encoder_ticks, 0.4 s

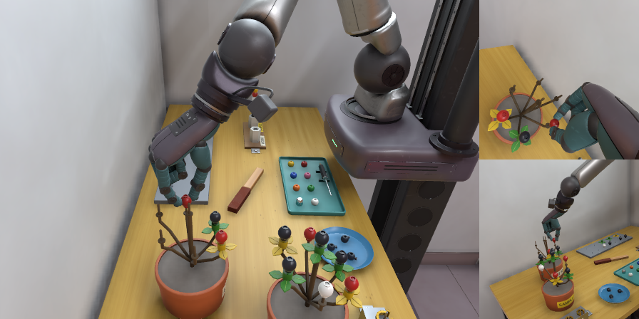R joints -8 30 44 104 -62 34 65, 454 345 168, -4 -2 -100, 90 43 -5, 4, tips 14 33 123, 16 58 125, 7 45 63, -10 43 56, -22 42 51. Torso joints 654. Camera 382 781 522, -2 -84 -54, -100 0 3
1954,2385,2553,3229,1339,2435,2789,4,14,33,123,16,58,125,7,45,63,-10,43,56,-22,42,51,654

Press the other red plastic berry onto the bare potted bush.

2021,2340,2596,3240,1411,2441,2710,14,14,25,123,15,66,125,7,45,65,-10,42,58,-21,42,51,654
